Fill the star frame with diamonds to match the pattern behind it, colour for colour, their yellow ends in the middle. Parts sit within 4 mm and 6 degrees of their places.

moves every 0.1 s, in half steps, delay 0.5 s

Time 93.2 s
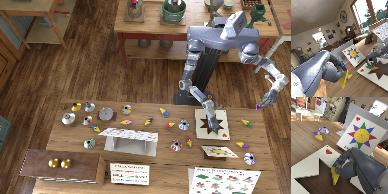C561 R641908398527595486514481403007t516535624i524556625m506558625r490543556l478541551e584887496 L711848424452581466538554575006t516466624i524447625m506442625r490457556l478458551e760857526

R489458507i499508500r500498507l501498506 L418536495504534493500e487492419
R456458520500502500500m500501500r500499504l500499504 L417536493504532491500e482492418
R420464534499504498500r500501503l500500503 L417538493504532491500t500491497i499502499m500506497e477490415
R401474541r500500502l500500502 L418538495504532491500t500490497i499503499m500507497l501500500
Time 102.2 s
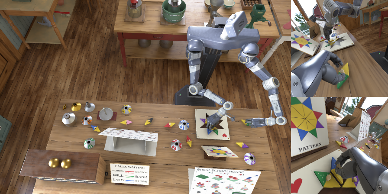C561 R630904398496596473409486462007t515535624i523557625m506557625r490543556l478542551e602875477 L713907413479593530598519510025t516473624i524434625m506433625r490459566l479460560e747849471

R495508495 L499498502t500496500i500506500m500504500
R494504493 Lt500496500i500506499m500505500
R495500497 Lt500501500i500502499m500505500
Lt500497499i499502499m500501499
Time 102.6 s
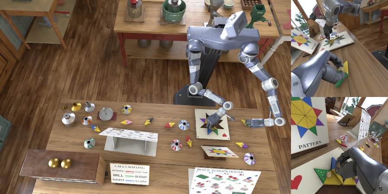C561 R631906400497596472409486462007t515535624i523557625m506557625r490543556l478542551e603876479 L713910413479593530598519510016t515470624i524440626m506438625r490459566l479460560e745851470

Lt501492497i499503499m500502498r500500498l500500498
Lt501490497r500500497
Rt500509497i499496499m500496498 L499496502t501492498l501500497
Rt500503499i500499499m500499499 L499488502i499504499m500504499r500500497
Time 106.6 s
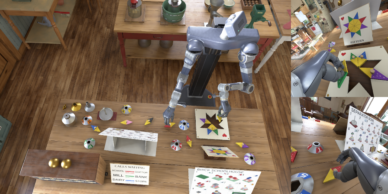C561 R546902411510593464432480429032t515523624i524570625m506571625r490540566l479540559e581892517 L649893423484595475455515588005t515465624i524448625m505442625r490457556l478458551e715882483

L469506506500476500500t499492498i499502500e412532559
L469514508500472500500t499493498i500501500m500507497e408526566
L471518508500474500500e422510550
L477524508500480500500e449500528
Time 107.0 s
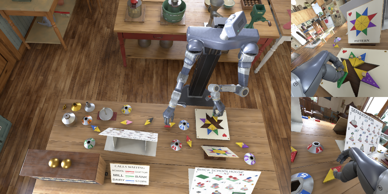C561 R546902411510593464432480429032t515523624i524570625m506571625r490540566l479540559e581892517 L641894424491596473434515574004t515465624i524449625m505442625r490457556l478458551e700879473

L485522504500486500500e470496510
L494512502
hold
hold
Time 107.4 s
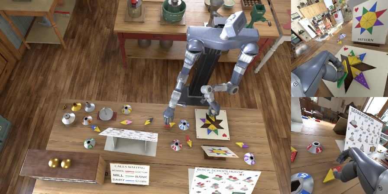C561 R546902411510593464432480429032t515523624i524570625m506571625r490540566l479540559e581892517 L634897425497596472421515559005t515465624i524449626m506442625r490457556l478458551e682883482

hold
hold
R502498501
R504498501 L504498501500498500500
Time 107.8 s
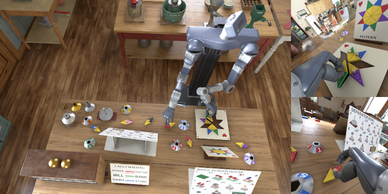C561 R546902411510593464432480429032t515523624i524570625m506571625r490540566l479540559e581892517 L631901425500596472416515552005t515465624i524449626m506442625r490457556l478458551e674883486

hold
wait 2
R503518503t500505500i500497500m500496500 L502512501504510501500
R505536503 L502524501507520502500
R504534501t500505500i500497500m500496500 L502522501504514501500
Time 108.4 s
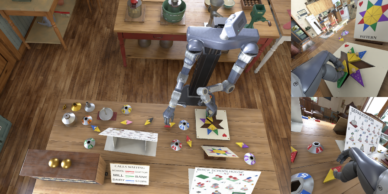C561 R546902411510593464432480429032t515523624i524570625m506571625r490540566l479540559e581892517 L631901425500596472416515552005t515465624i524449626m506442625r490457556l478458551e674883486

R502522501t500505500i500497500m500496500 L504514499
R501512502t500504500i500497500m501496500 L505506495
R501506502t500504500i500497500m501496500 L506504490
Rt500504500i500497500m500495500 L504508493
Rt500504500i500497500m500495500 L502512499
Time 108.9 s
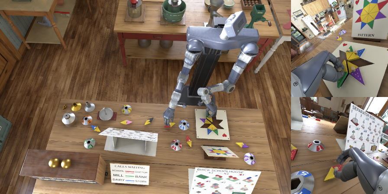C561 R547906411510593464432480429026t515527624i524568625m506568625r490540566l479540559e583892518 L631903425497597475420513558005t515465624i524449626m506442625r490457556l478458551e677884487

Rt500505500i500497501m500495500 L502508506
R502498501500498500500t499505500i500497501m500495500 L499504511
Rt499500500i500495500m500501500
Ri500493499m500501499 L502500506
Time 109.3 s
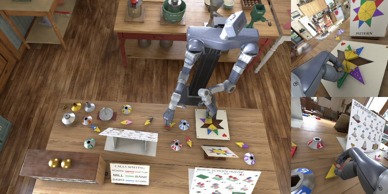C561 R547910411510593464432480429017t515532624i524564625m507563625r490540566l479540559e584893519 L632906424497597475421513560005t515465624i524449626m506442625r490457556l478458551e678884487

Rt500507498i500497499m500496498
Rt501513496i499497498m499494498r500501498l500500498
R501498502i499498499r500500497 Lt499495498m500505497
Ri499497499r500500497l501500497 L502498501t500498500i500501500m500502500
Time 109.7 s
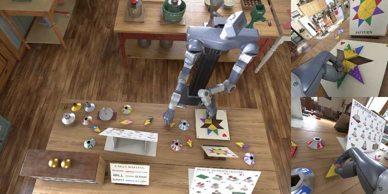C561 R547910411510593464433480429010t516535625i524561626m507559626r490540566l479540559e584893519 L632908424497597475421513560005t515465624i524449626m506442625r490457556l478458551e678885488

R501496502t501510497i499496499m500494498r500500497 L502498499t500501500i500499500m500499500
R502488501r500500497l501500498 Lt500502500i500498500m500498500
R502474501r500500497l500500498 L502498499t500503500i500496500m500497500
R502454501 L502494501t500504500i500495500m500496500
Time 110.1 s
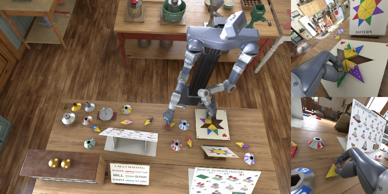C561 R547910411511593464433480429008t515536625i524558625m506558625r490540565l479540559e583893519 L631908425497597475421513560005t515465624i524449626m506442625r490457556l478458551e678885488

R509436502r500501497l500500498e477494483 L502486501t500511500i500483501m500489500r500500503l500502504
R535428499502500499500 L502470501t500508500i500484500m500491500r500501504l500501503
R560428499502502501500 L507458496500502500500i499489499r500502507l501502505
R584442496502500501500r499501499l500501499 L532458473498506501500l501500503
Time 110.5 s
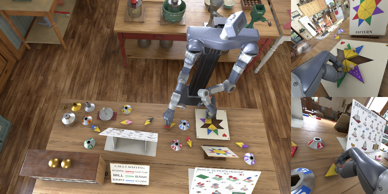C561 R547909411511593464433480429007t516537624i524559626m506558626r490540561l479540556e583893519 L631908425497597475421513560008t515467624i524448626m506440626r490457556l478458551e678885488

R596456497504500501500t500511496i499495498m500493497r499501499 L560462447496510501500r499499503l500500503
R602468496t500512496l500501499 L573474433496514499500m501500500r500500502l500500502
R602476496502500501500t500513496i499494498r500501499l500501499 L575482430494516500500r500500502
R602484496504500501500 L575488432494514500500l500500501
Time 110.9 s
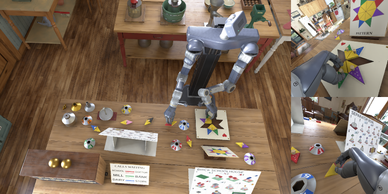C561 R550897411511593464433480429007t516537625i524559626m506558626r491541558l479540553e580892516 L632904425497597475421513560029t515476625i524433626m506431626r490458559l478460554e677884487

R605490497504500501500m500492497r500501499 L575490432494514500500r500501501l500500501
R605500497504500501500i499495498e503488458 L575494430494514502500
R604506495 L577496430492514502500
R602514496504500501500 L577500430492514500500
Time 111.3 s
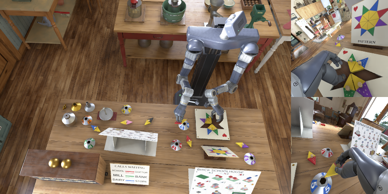C561 R570887410510594466433481429007t516537624i524558625m506558626r490542557l478541552e579890510 L642897414495596474425514565033t515477624i523430625m506429626r490459564l478460557e683885486

R600524496 L575502430494514500500l501501501
R592538496502500499500 L575504430494514502500
R581552499504500499500 L575508430494514502500
R554554500 L573514431492514502500e532490479
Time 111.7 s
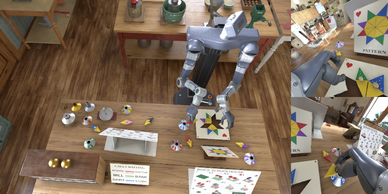C561 R593885409508595469432483428007t516537625i524558625m507558626r490543556l478542551e580888501 L659895398492595471433516572033t515477625i523430625m507429626r490460566l478460559e691886486

R525546500 L569518434492514502500
R507526502 L552526453496510501500
L530528471496506501500
R499500502 L511518489
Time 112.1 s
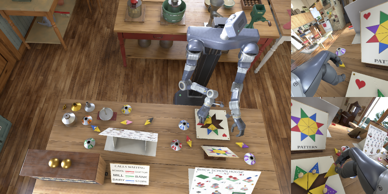C561 R615891408508596471432484428007t516536625i524558625m507558626r490543556l478542551e585886494 L675895382488594468441519579033t515477625i523430625m507429626r490460566l479461560e697886485

L503504497
hold
Rt501513496i499496499m499491496 L499498502
hold
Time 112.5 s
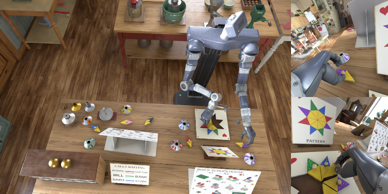C561 R623901407508596473432485428007t516536625i524558625m507558626r490543556l478542551e587887494 L690900368484593466449522583033t515477625i523430625m507429626r490460566l479461560e703884481

hold
R497498503 L497498503
L495498503
hold
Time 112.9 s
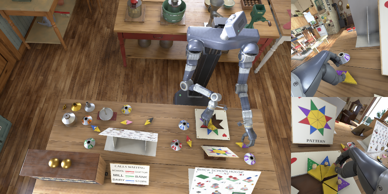C561 R623901407508596473432485428007t516536625i524558625m507558626r490543556l478542551e587887494 L692902366483592465450523584033t515477625i523430625m507429626r490460566l479461560e703883481

hold
hold
R498512501503490503500 L501518502t500494500i500504500m500506500
R498524501506482507500 L501536502
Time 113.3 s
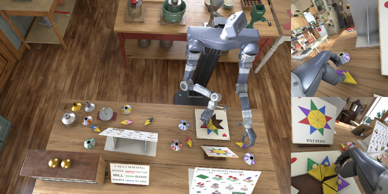C561 R622901407508596473432485428007t516537625i524559625m506558626r490543556l478542551e587887495 L692902366483592465450523584033t515477625i523430625m507429626r490460566l479461560e703884481

R498522501505486505500 L499536502t500495500i500504500m500506500
R499512502 L499524502t500495500i500504500m500506499
R505506505 L499512502500500500500t500496500i500504500m500506500
R512504507 L501506502t500496500i500504500m500506500
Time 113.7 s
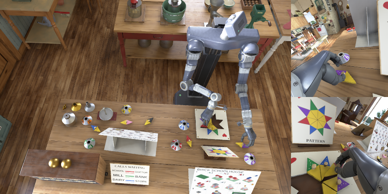C561 R622901407508596473433485427007t516537625i524559625m506558626r490543556l478542551e587887495 L691902366483592465450523584032t515477625i523430625m507429626r490460566l479461560e703884481

R510508506t499512496m499491495 Lt500495500i500504500m500505500
R501512502 Lt500495500i500504500m500506500
R494510500 Lt500500499i500505500m500501499
R489504499 Lt500501499i500505500
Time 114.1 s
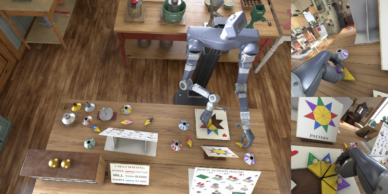C561 R622905407508597477440486421007t516537625i524559625m506558626r490543556l478542551e586888497 L691910366483592465450523584018t515470625i523435625m507438625r490460566l479461560e703884482

Rm500493497 Li500505500
Lt500496499i500500499m499503499
Lt500491498i499501499m499505499r500499499l500499498
Lt500489498r500500497l501500497
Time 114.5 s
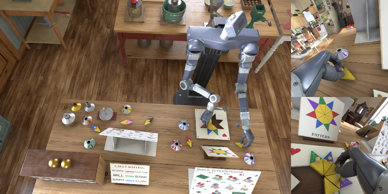C561 R624908408507597477440486421006t516537625i524558625m506557625r490543556l478542551e587888497 L691910366483592465450522584010t515467625i523440625m507442627r490460566l479461560e703885483

Rt498509497i499496499m500496498 Lt500491498i499503499l501500497
Rt499503499i500499499m500499499 Lm500505498r500500497l501500497
R500498500t500499500i500501500m500501500 Lr500500497
Rt500498500i500502500m500502500 Li500504499r500500497l500500498
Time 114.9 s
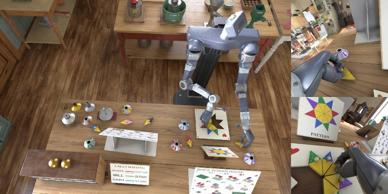C561 R623908408508597477440486421006t517536625i524558625m506555624r490543556l478542551e586888498 L691910366483592465450522584010t515467624i524443625m506443625r490460566l479461560e703884482

R501498502t500497500i500503500m500504500 L499496502t500492497m500506497r500500497l500500498
R501494502t500497500i500505500m500504500e494496493 L499488502t500491497l500500498
R501486502t499489499i500511500m500512501r500500503l500499501 L499476502r500499497l500499498
R499472502i499508500r500499504l501498505 L497456505
